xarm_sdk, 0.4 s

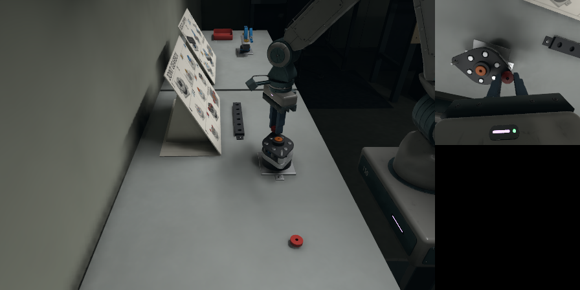R 420 -165 96, 0 0 -100, 37 -93 0, 26. Camera 572 650 563, 2 -84 -55, -100 -2 -1
arm.set_servo_cartesian([420.5, -165.2, 96.0, -179.9, -0.2, 21.7])
arm.set_gripper_position(202)

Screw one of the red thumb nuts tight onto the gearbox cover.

arm.set_servo_cartesian([421.0, -166.2, 93.9, -179.9, -0.2, -30.5])
arm.set_gripper_position(126)
